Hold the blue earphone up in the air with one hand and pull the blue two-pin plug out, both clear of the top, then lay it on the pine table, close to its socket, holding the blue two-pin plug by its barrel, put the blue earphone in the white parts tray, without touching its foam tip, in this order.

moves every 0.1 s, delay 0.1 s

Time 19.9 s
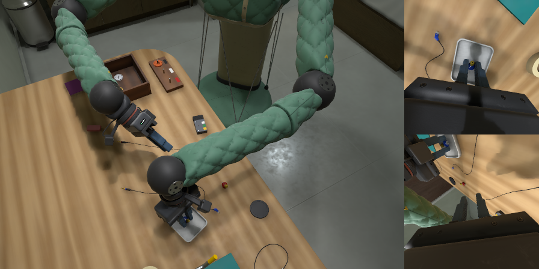C555 R474679362569565468454574550022e381653494 L487700316516598486433500426015e580655400

hold
L501499501
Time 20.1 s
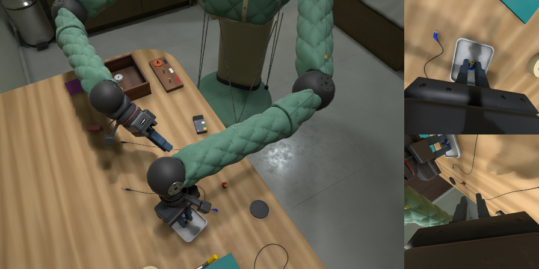C555 R474679362569565468454574550022e381653493 L487701316516598486433501426017e580655400

R501498501
hold
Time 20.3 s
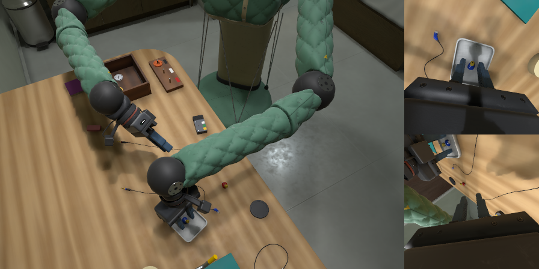C555 R474679362569565468454574550022e381653493 L487701316516598486433501426028e580655400

hold
hold
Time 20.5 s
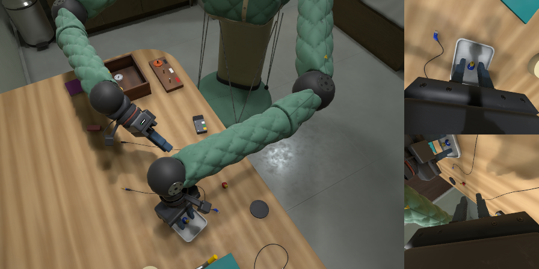C555 R474679362569565468454574549022e381653493 L487701316516598486433501426028e580655400

L501498501
R502498500 L502498501
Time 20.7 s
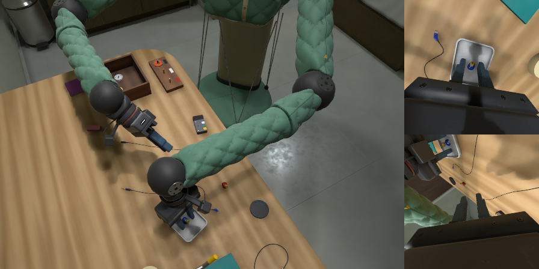C555 R474679362569565468454574549022e381653493 L487701316516598486433500426028e580655400

hold
L502498501
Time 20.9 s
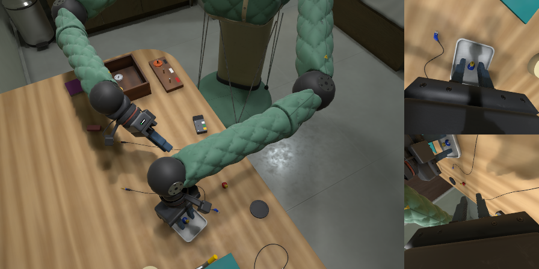C555 R474679361569565468454574550022e381653493 L487701316516598486433500426028e580655400

hold
hold
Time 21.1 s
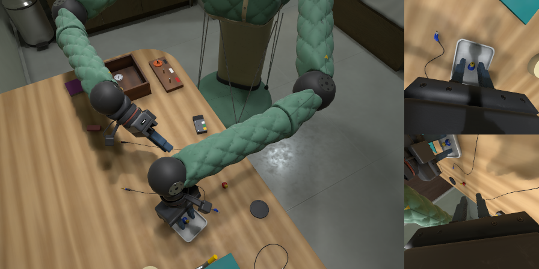C555 R474679361569565468454574550022e381653493 L487701316516598486433500426028e581655400

L502486501
L503473501500500501500
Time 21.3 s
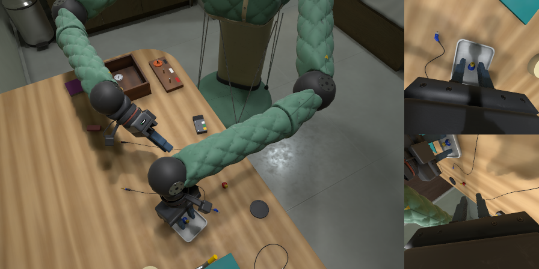C555 R474679361569565468454574550022e381653493 L487699316516598486433501426028e581654400

L508463502499500505500e508494499
L512463504497500510500e519501498
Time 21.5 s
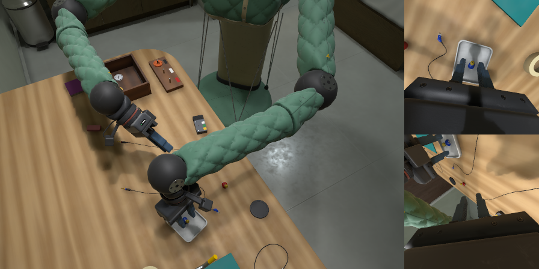C555 R474679361569565468454574549022e381653493 L488692316513598485433498426028e584652399

L517468504496500515500
R501499501500500500540 L519475505496500517540
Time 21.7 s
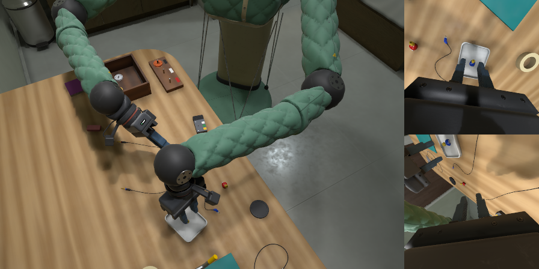C555 R474679362569565468454574549022e381653493 L492685317503598482433489426028e593653398

R501499501500500500540 L522481505497500517540
R501499500500500500540 L520482505497501517540
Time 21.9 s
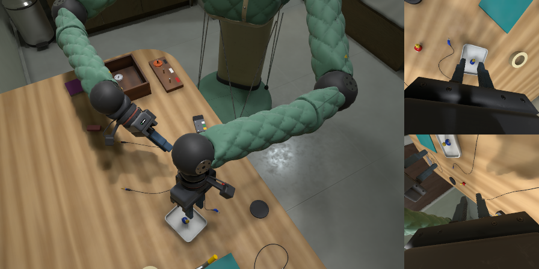C555 R474679362569565468454574550028e381653493 L495682318494598480435481427036e603656399

R501498500500500500532 L517484504497500515523
L513485504498500512500
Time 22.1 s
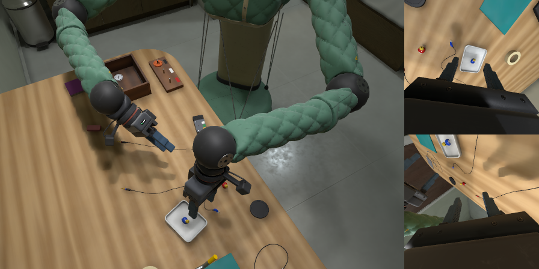C555 R474679361569565468454574550070e381653493 L500677319480595477438470427068e611659401

R500498502 L506490503
L502495501500500502500
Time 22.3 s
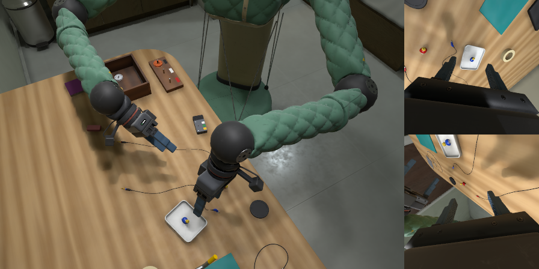C555 R474679361569565468454574550070e381653493 L501675319475594477440466428070e615660401

hold
hold
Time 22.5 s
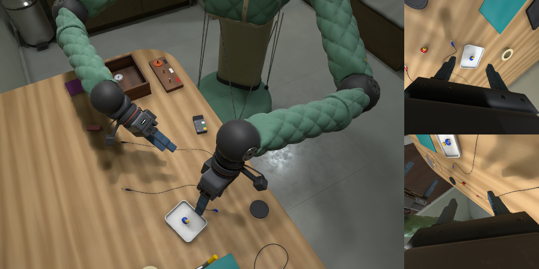C555 R474679362569565468454574550070e381653493 L502675319474594477440466428070e615660401

hold
R500498501 L500498502
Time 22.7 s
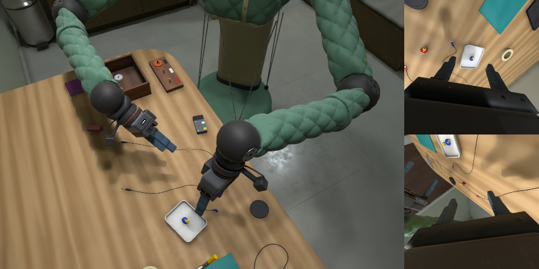C555 R474679362569565468454574550070e381653493 L502675319474594477440466427070e615660401

hold
hold
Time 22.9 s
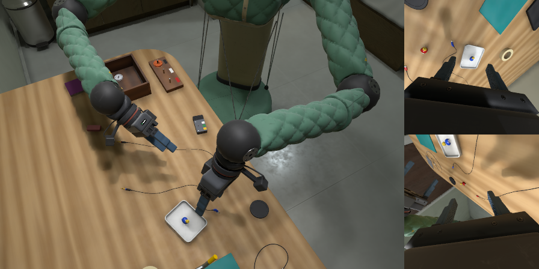C555 R474679362569565468454574550070e381653493 L502675319474594477440466428070e615660401

hold
hold
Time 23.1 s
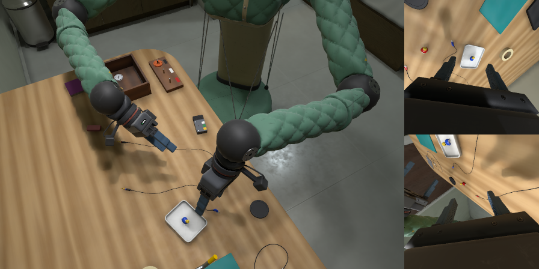C555 R474679362569565468454574550070e381653493 L501675319474594477440466428070e615660401

hold
L499498501
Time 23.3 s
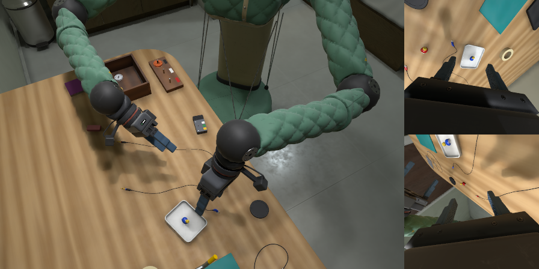C555 R474679361569565468454574550070e381653493 L501675319474594477440466428070e615660401

hold
hold
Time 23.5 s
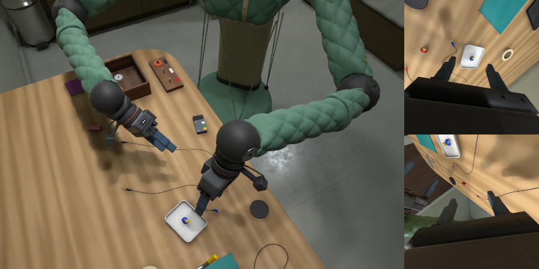C555 R474679362569565468454574550070e381653493 L501675319474594477440466428070e615660401

L500499501
hold
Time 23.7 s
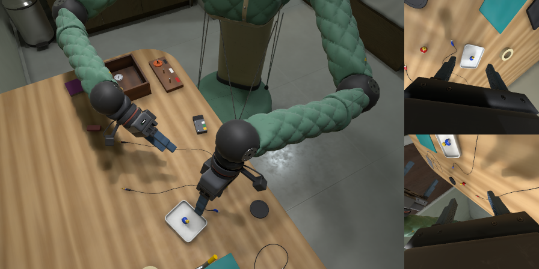C555 R474679362569565468454574550070e381653493 L501675319474594477440466428070e615660401

hold
hold
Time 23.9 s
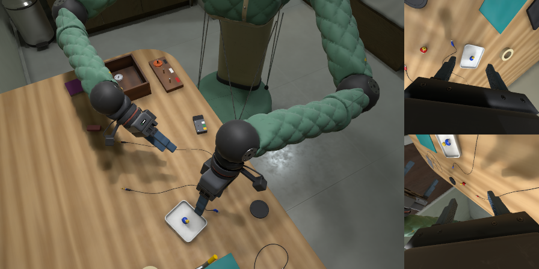C555 R474679361569565468454574550070e381653493 L501675319474594477440466428070e615660401

hold
hold
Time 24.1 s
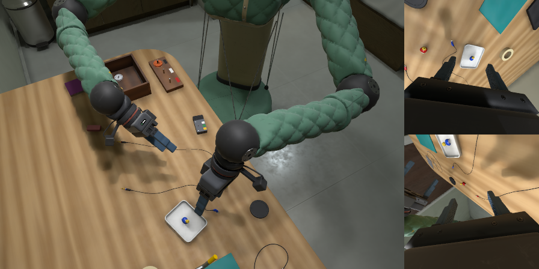C555 R474679361569565468454574550070e381653493 L501675319474594477440466428070e615660401

hold
hold
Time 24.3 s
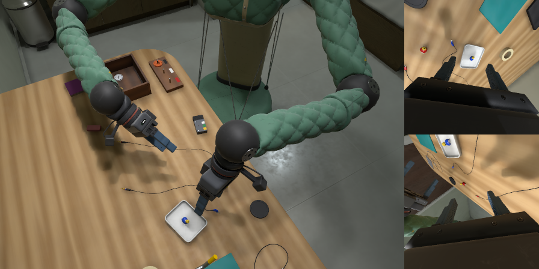C555 R474679361569565468454574550070e381653493 L501675319474594477440466428070e615660401

hold
hold
